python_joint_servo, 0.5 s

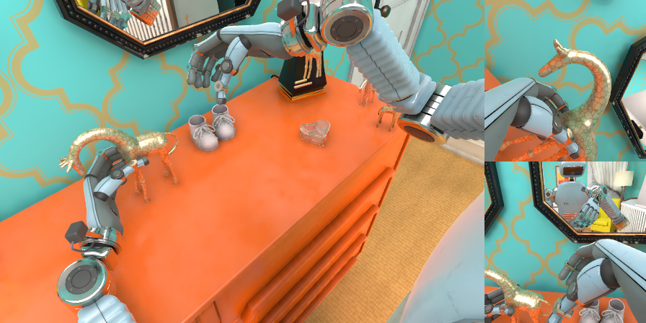R joints 37 37 -12 132 39 -82 73, 521 -54 1098, 5 65 -75, 100 -3 3, 64, tips 16 49 128, 25 129 127, 7 129 128, -12 130 123, -28 132 107. L joints 16 13 5 87 97 -40 17, 597 96 974, 4 -99 14, -100 -4 3, 36, tips 17 -65 128, 25 -120 127, 6 -114 127, -11 -114 123, -28 -121 106. Torso joints 408. Camera 122 201 1358, 57 -45 -69, -66 -74 -7
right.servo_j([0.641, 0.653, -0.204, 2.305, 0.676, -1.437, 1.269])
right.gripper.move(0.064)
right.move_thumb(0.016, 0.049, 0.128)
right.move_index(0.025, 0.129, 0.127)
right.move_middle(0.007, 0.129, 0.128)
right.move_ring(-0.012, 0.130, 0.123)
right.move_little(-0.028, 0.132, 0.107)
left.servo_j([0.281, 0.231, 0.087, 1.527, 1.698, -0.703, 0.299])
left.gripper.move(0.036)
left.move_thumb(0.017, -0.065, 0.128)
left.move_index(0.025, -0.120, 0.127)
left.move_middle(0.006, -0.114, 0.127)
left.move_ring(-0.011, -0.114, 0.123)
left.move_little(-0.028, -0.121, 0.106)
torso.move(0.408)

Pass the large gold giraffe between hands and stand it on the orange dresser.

right.servo_j([0.340, 0.855, 0.105, 2.334, 1.050, -1.293, 0.991])
right.move_middle(0.007, 0.130, 0.128)
right.move_little(-0.027, 0.132, 0.107)
left.servo_j([0.279, 0.230, 0.090, 1.523, 1.702, -0.706, 0.295])
left.gripper.move(0.045)
left.move_thumb(0.017, -0.059, 0.128)
left.move_index(0.025, -0.126, 0.128)
left.move_middle(0.006, -0.120, 0.128)
left.move_ring(-0.011, -0.120, 0.123)
left.move_little(-0.028, -0.127, 0.106)
